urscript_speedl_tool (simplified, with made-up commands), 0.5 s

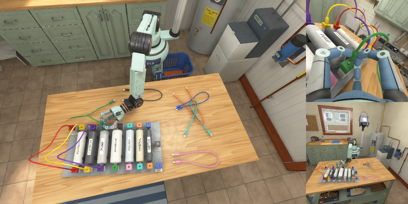R -270 838 257, -79 7 -61, -61 4 79, 6, tips 0 -19 132, 6 4 132, -5 4 133. Base. Camera 937, 4 90 44, 100 -4 0

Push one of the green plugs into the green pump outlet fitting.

speedl(in_tool([-0.016, 0.001, 0.006, 0.00, 0.00, 0.00]), a=5)
rq_move(255)
set_thumb([0.000, 0.000, 0.000])
set_index([0.000, 0.000, 0.000])
set_middle([0.000, 0.000, 0.000])
set_base([0.000, 0.000, 0.000])
